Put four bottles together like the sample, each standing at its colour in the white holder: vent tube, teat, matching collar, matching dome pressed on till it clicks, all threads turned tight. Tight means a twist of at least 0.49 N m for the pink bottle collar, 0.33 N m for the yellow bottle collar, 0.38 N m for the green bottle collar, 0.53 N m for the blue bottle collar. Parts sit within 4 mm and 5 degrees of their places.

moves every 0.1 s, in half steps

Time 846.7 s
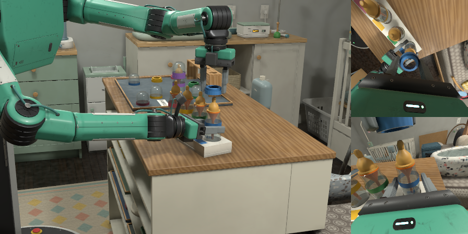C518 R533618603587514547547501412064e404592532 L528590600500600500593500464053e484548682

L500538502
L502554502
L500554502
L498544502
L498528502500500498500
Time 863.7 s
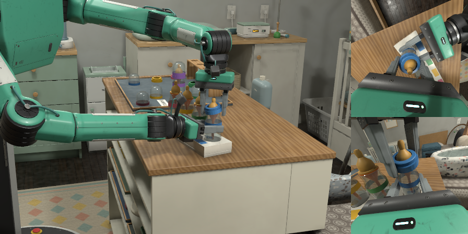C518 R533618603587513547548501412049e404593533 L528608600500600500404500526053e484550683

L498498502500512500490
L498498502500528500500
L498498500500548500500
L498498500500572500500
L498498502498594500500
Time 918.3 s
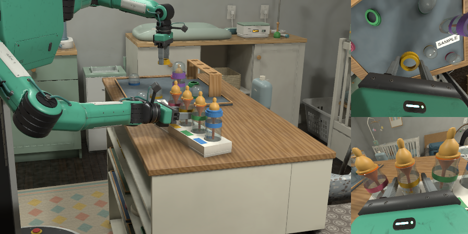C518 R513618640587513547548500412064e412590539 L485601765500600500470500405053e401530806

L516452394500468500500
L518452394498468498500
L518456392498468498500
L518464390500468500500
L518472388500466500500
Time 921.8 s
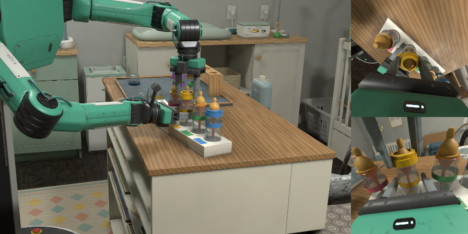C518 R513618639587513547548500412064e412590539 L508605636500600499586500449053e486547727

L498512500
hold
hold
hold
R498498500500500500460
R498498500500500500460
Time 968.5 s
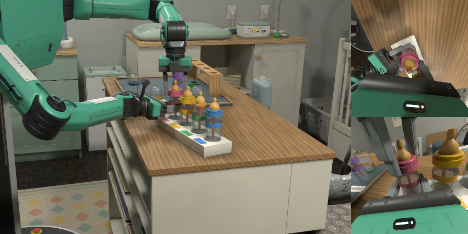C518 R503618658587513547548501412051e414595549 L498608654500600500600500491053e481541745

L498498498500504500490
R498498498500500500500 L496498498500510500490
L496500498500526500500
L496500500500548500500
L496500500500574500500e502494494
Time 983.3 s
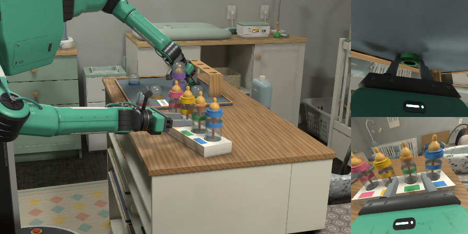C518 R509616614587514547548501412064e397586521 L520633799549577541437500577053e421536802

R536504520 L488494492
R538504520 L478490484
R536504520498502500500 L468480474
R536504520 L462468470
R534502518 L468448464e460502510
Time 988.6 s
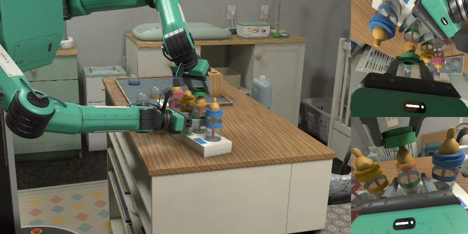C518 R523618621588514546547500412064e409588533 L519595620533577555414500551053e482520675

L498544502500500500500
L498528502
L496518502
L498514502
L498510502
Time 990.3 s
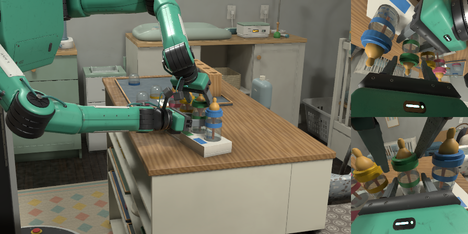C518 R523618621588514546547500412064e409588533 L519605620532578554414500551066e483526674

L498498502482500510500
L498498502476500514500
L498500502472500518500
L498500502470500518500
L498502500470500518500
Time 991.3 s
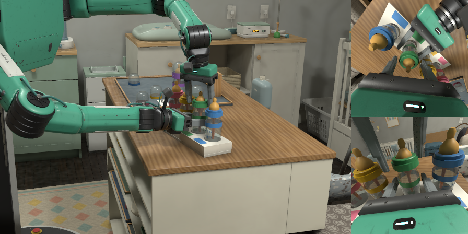C518 R523618621588514546547500412064e409588533 L519606619506599510414500551066e488530701

L496500498480500512500
L496500500488500508500
L498500500494500504500
hold
hold
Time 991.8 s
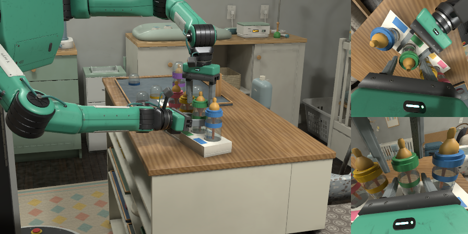C518 R523618621588514546547500412064e409588533 L519606619500600500414500551066e489533706

hold
hold
hold
L496498500
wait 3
R498498500500500500460 L498498500500500500460
R498498500500500500460 L498498500500500500460
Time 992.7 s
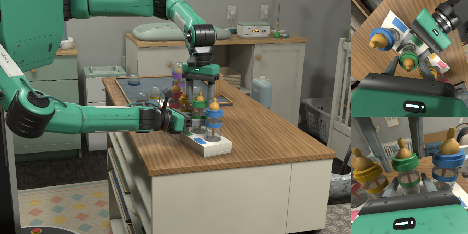C518 R523618621588514546547500412054e409588533 L518606619500600500414500551053e489533706

R498498500500500500460 L498498500500500500460
R498496500500500498490 L498498500500500500490
R498496500500500498490 L498498500500504500490
R498496500500500500490 L496498500500512500490
L496498502500528500500
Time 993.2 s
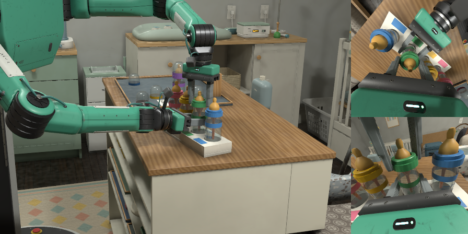C518 R523618621588514546547500412051e409588533 L518606618500600500417500556053e489533705

L496498502500548500500
L498500502500572500500
L498500500500594500500
R500498500 L498500500500608500500
L496498502500612500500
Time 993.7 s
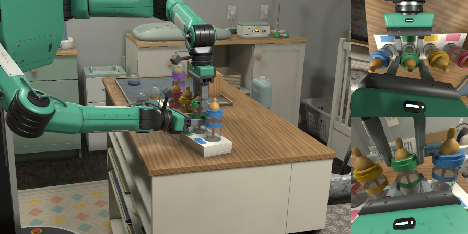C518 R523618621588514546547500412051e409588533 L519606618501600500480500598053e489534706

L496498502500614502500
L496500502500614502500e502502492
L496498502502606502500
L496498502502594502500
L496500502500576502500
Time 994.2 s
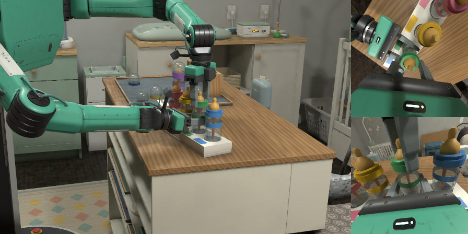C518 R523618622587515546547500412051e409587533 L519606618501600500567500575053e489534706

L496498502500556502500
L496498502500546502500
L496498502502542502500
L496498502502530502500
L496498504500514502500
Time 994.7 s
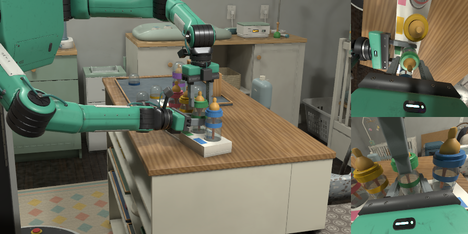C518 R523618622587515546547500412051e410587533 L519607618501600500588499547053e489535706

L496498504500504502500
hold
hold
L496498502502498502510
hold
L498498502500500502500
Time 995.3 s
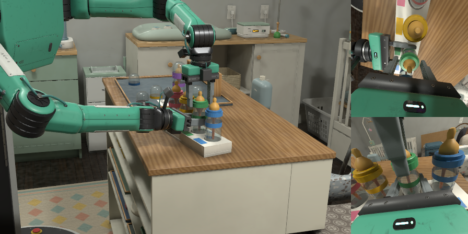C518 R523618621587514546547500412051e409588533 L518607619501600500589499546063e489535706

hold
L498498500500484502500
L496498500500458500500
L496498500500430500500
L498498502500406500500
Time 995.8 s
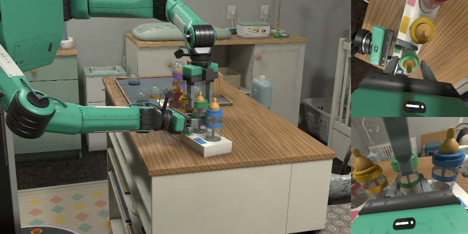C518 R523618621588514546547500412051e409588533 L518607619500600500573500568063e489535706

L498498500500392500500
L498498500500388500500e500494494
L498498500500388498500
L498496500500386498500
L496498500500386500500
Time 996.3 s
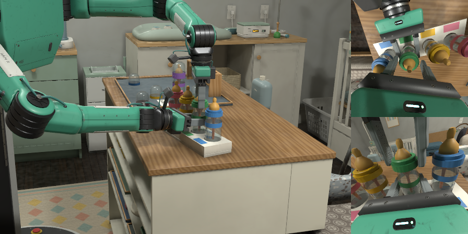C518 R523618621588514546547500412051e409588534 L518607618500600500482500598063e489533705

L498498502498386500500
L498498502498386498500
L498498502500386498500e500498492
L498498500500386500500
L498498500500386500500
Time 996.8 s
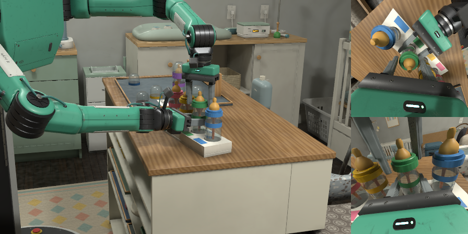C518 R523618621588514546547500412051e409588533 L518607619500600500407500536063e489533705

L498498500500386500500e500496490
L498498500500388500500
L498496500500388498500
L498498502500386498500
L498498500498386500500
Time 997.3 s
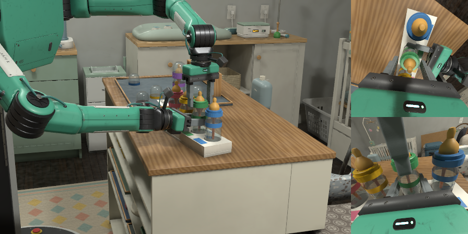C518 R523618621588514546547500412051e409588534 L518606619500600500415500447063e489532705

L498498500498386500500e500496492
L496498500500388500500
L496498500500388500500
L498498502500386500500
L498498502500386500500
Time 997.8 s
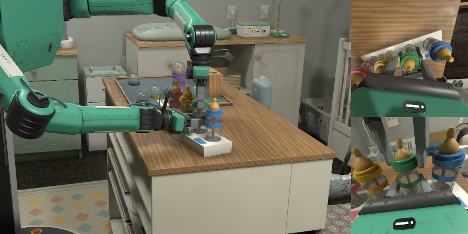C518 R523618621588514546547500412051e409588533 L518607618500600499511500401063e488530705

L498496502500386500500e500492490
L498498500500388500500
L498498500500388500500
L498498500500386500500
L498496500500394500500
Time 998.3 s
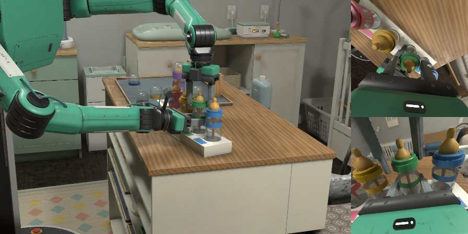C518 R523618621588514546547500412051e409588533 L518607618500600499591500458063e488528704

L498498502500408500500
L498498502500436500500
L498498502500468500500
hold
hold
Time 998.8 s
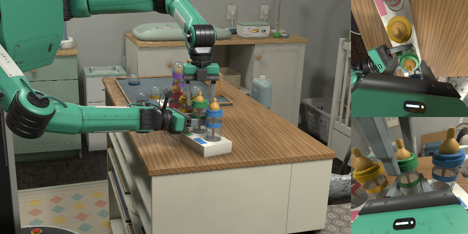C518 R523618621588514546547500412051e409588533 L518607619500600499600500505063e488527704

L498498500500502500460
L498498500500500500460
L498498500500500500460
L498498500500500500490
L496498500500502500490
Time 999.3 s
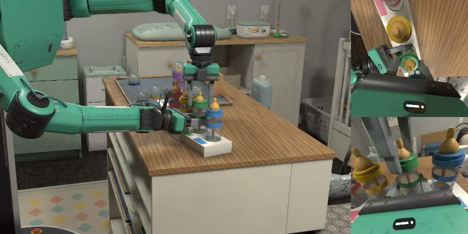C518 R523618621588514546547501412051e409588533 L518607619500600500600500505052e488527704

L496498500500508498490
L496498500500518500500
L498498500500538500500
L498498500500560500500
L498498502500584500500e500504496
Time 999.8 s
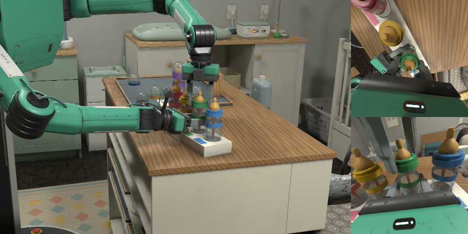C518 R523618621588514546547500411051e409588533 L518607619500600500596500471052e488528704

L498498502500602500500
L496498500500612500500
L496500500500614500500
L496500500500614500500
L496500502500614502500
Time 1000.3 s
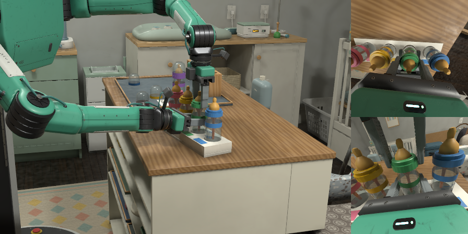C518 R523618621588514546547500412051e409588533 L519607618501600500527499404052e488529705

L496500502500614502500
L496500502502614502500
L496500502502612502500
L496500502502614502500
L496500502502614502500e500504492
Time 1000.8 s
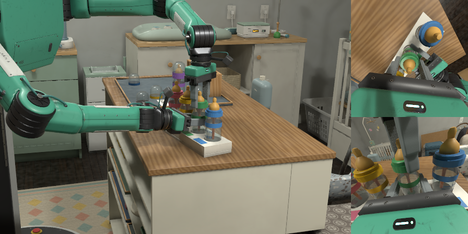C518 R523618622587514546547500412051e409588533 L519607618501600500432500427052e489532705

L496500502502614502500
L496500504502614502500
L496500504502614502500
L498500504502612502500
L498500504502612502500
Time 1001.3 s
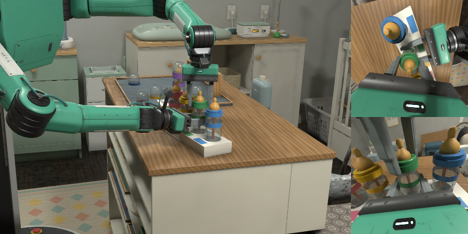C518 R523618622587515546547501412051e409588533 L518607618501600499402501520052e489533706

L498500504502614502500
L498500504502614502500
L498500504502614502500
L498500504504614500500
L498500504504614500500
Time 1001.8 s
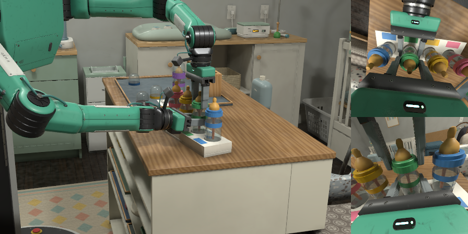C518 R523618622587514546547501412051e409588533 L518607618500600499467501594052e489535706

L498500504504614500500e500500492
L498500504504612500500
L500500504504612500500
R498496500 L500500504504602500500
L500500504502588500500
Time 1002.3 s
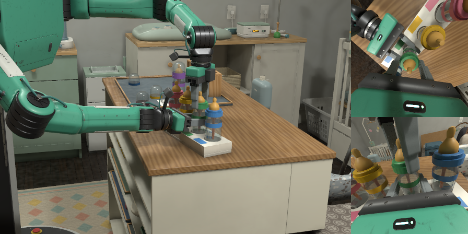C518 R523618621588514546547501412051e409588533 L518607618500600499559501581052e489535706

L498500502502570500500
L498500502502552498500
L498500502502544498500
L498500502502540498500
L498500502502526500500
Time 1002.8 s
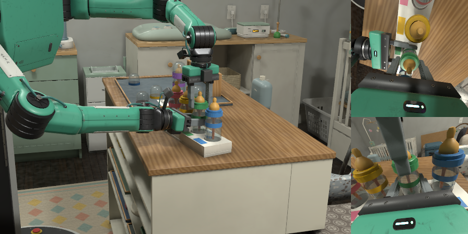C518 R523618621588514546547501412051e409589534 L518607618500600499588501547052e489536706

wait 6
R498494500
hold
hold
R498496500 L498500502
L498500502502500498510
hold
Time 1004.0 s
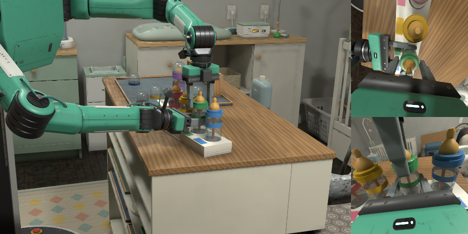C518 R523618621588514546547500412051e409588533 L518608619500600499589500546062e489536706

hold
hold
L498498500500494500500
L498498500500472500500
L498498500500446500500
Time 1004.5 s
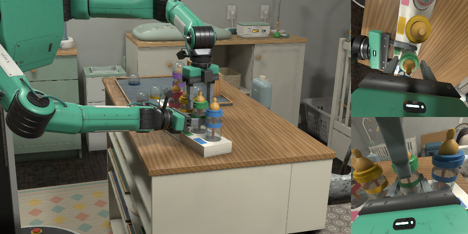C518 R523618621588514546547500412051e409588533 L518608619500600500582500557062e489536706

L498496500500416500500e500494492
L498498500500398500500
L498498500500388500500
L496500500500386500500
L496498500500386500500
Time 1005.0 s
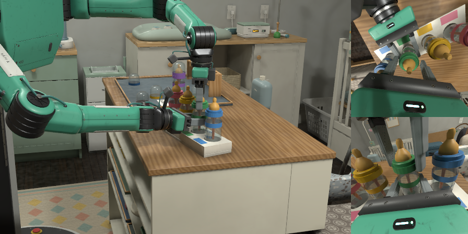C518 R523618621588514546547500412051e409588533 L518608618500600500502500600062e489535706

L496498500500388500500
L498498502500388498500e502496494
L498498502500386498500
L498496500500386500500
L498498500498386500500
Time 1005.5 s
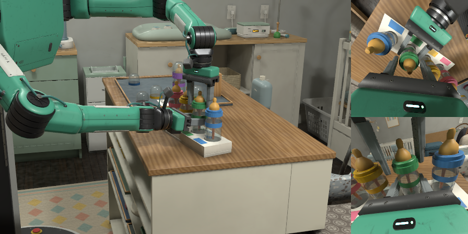C518 R523618621588514546547500412051e409588533 L518608618500600500416500554062e489534705

L498498500500386498500
L498498502500388498500e500496492
L498496500500388500500
L498498500498386500500
L496498500498386500500
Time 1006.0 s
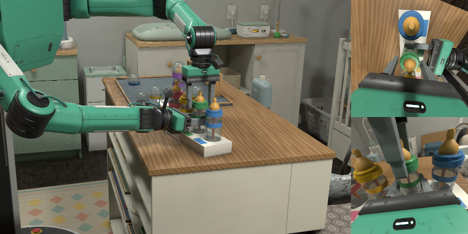C518 R523618621588514546547500412051e409588533 L518608618500600500410500455062e489533705

L496498502500388500500e500496492
L498498502500386500500
L498496500500386498500
L498498500500386500500
L498498500500386500500
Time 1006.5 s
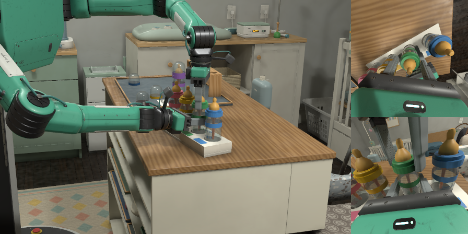C518 R523618621588514546547500412051e409588533 L518608618500600499492499400062e489531705

L498500502500388500500e500494490
L498498502500390500500
L498496500500398500500
L498496500500412500500
L498498500500432500500
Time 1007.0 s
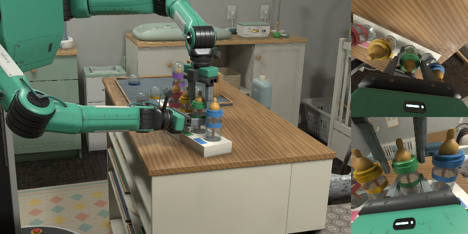C518 R523618621588514546547500412051e409588533 L518607618500600499573500431062e488530705

L498498502500448500500
L496498502500456500500
L496498500500460500500
L498498500500476500500
hold
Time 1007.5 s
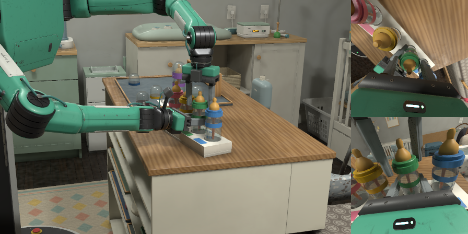C518 R523618621588514546547500412051e409588533 L518608619500600499591500458062e488529704

L498498502500498500500
hold
hold
L498498500500502500460
L498498500500502500460
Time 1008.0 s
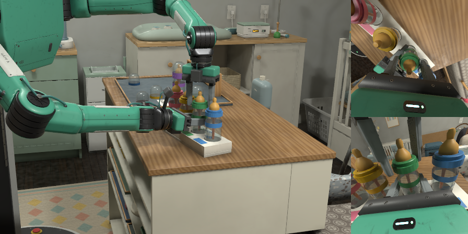C518 R523618621587514546547500412051e409588533 L519608619500600499591500458052e488529705

L496498500500500500460
L496498500500500498490
L496498500500502500490
L498498500500508500490
L498498500500518500500
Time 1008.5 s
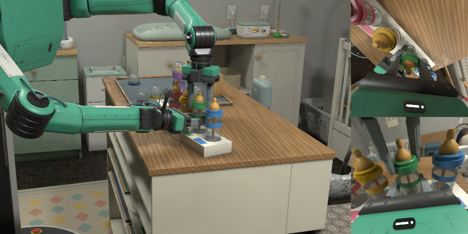C518 R523618621588514546547500412051e409588533 L518608618500600500589500454051e488529704

L498498502500538500500
L496498502500558500500
L496498502500584500500
L496500500500602500500e500504494
L498500500500612500500
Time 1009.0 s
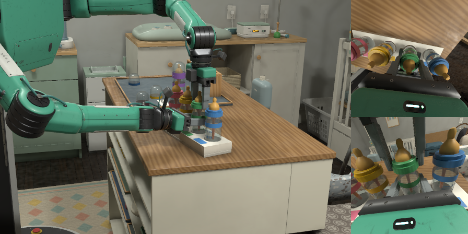C518 R523618621588514546547500412051e409588533 L519608619500600500540500408051e488530705

L496498500500614500500
L496498502500614500500
L496498502500614502500
L496498502502614502500
L496500502502614502500
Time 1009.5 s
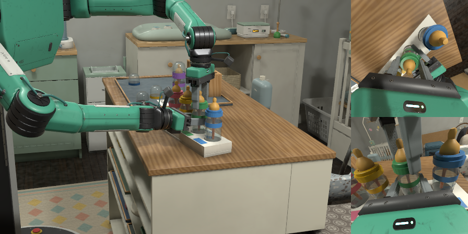C518 R523618622587514546547500412051e409587533 L519608618501600500442500418051e489532705

L496500502502614502500
L496498502500614502500
L496498504502614502500
L496498504502614502500
L496500502502614502500e498502492
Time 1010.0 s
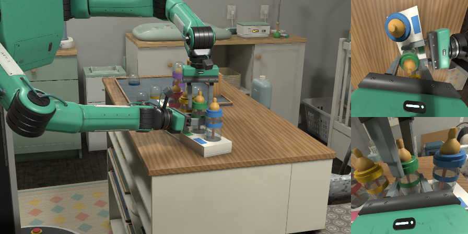C518 R523618622587515546547501412051e409587533 L518608618501600499400501507051e489534706

L498500502502614502500
L498498502504614502500
R498496498 L498498504504614502500
L498500504504614502500
L498500504502614500500
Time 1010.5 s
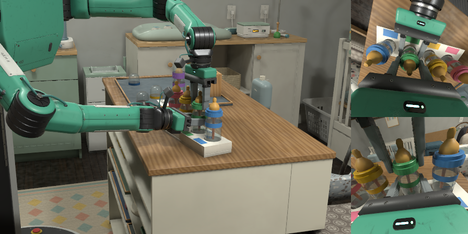C518 R523618622587515546547501412051e409588533 L518608618500600499455501589051e489534706

L498500504502612500500
L498500504504610500500
L500500504504596500500
L500498504504578500500
L498498504504566500500
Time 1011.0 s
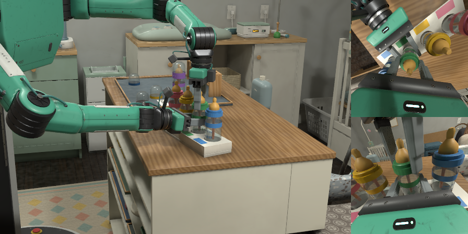C518 R523618621588514545545501411051e409588534 L518608618499600499530501595051e489536706

L498498502502558498500
L498498502502544498500
L498498504502532498500
hold
L498498502502516498500
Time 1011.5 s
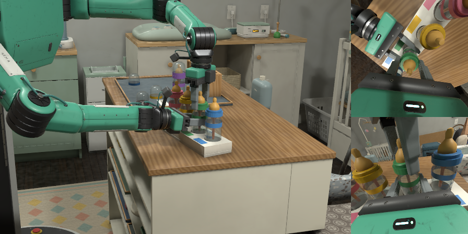C518 R523618621589514543543500410050e410588534 L518608618499600499556502583051e489536706

L498498502
hold
R498496502500492498514 L498498504502508498521
hold
R498496502500492500500
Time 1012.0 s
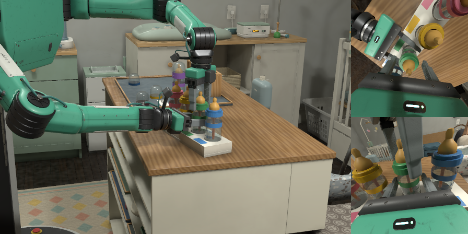C518 R523618621589514544545500411064e409588534 L518609619500600499558501581072e489536706

hold
R494496502 L496494498
R482490494 L496476500
R468480486 L496454504
R452470476e490490480 L488440530500496500500e500464528
